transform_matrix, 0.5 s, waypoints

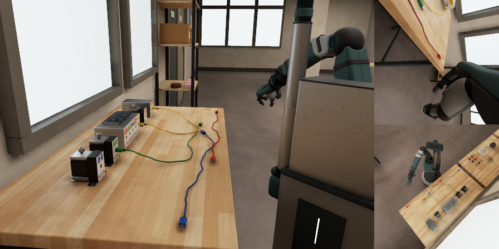R 350 546 116, 59 12 -80, -22 98 -1, 16, tips 15 25 125, 15 68 125, 7 43 74. Base. Camera -883 -291 439, 62 73 -29, 77 -64 1
matrix: -0.779 -0.215 0.589 0.350 -0.176 0.977 0.124 0.546 -0.602 -0.007 -0.798 0.116; gripper: 0.016; thumb: 0.015 0.025 0.125; index: 0.015 0.068 0.125; middle: 0.007 0.043 0.074
base: 0.000 0.000 0.000

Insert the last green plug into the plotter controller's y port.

matrix: -0.716 -0.469 0.517 0.196 -0.384 0.883 0.269 0.670 -0.583 -0.006 -0.812 0.096; index: 0.015 0.069 0.126; middle: 0.007 0.044 0.074
